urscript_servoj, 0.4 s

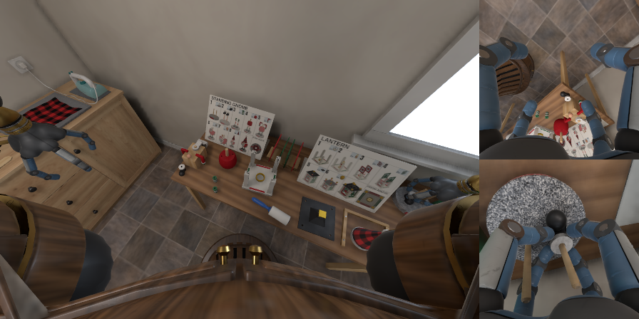R joints 94 67 -86 48 83 -77 -61, 401 -920 61, 16 15 -97, 96 22 19, 37, tips 0 -24 176, 30 0 179, -1 32 179, -26 0 179. L joints 102 86 -86 113 88 -95 -106, 440 647 343, 0 0 -100, 45 89 0, 130, tips 0 75 179, 74 0 179, 0 -74 179, -75 0 179. Torso joints 401. Base. Head 0 57. Camera 103 -1 869, 54 0 -84, 0 -100 0
servoj([1.6324, 1.1668, -1.5041, 0.8294, 1.4562, -1.3442, -1.0669]) # right
rq_move(207) # right
set_thumb([0.000, -0.024, 0.176]) # right
set_index([0.030, 0.000, 0.179]) # right
set_middle([-0.001, 0.032, 0.179]) # right
set_ring([-0.026, 0.000, 0.179]) # right
servoj([1.7836, 1.5000, -1.4932, 1.9806, 1.5366, -1.6661, -1.8457]) # left
rq_move(86) # left
set_thumb([0.000, 0.075, 0.179]) # left
set_index([0.074, 0.000, 0.179]) # left
set_middle([0.000, -0.074, 0.179]) # left
set_ring([-0.075, 0.000, 0.179]) # left
set_torso([0.401])
set_base([0.000, 0.000, 0.0000])
set_head([-0.0011, 0.9934])

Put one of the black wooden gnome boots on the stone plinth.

servoj([1.6373, 1.1700, -1.5018, 0.8398, 1.4559, -1.3502, -1.0613]) # right
rq_move(202) # right
set_thumb([0.000, -0.028, 0.177]) # right
set_ring([-0.027, 0.000, 0.179]) # right
rq_move(85) # left
set_thumb([0.000, 0.075, 0.178]) # left
set_index([0.075, 0.000, 0.179]) # left
set_middle([0.000, -0.075, 0.179]) # left
set_base([0.000, 0.000, -0.0003])
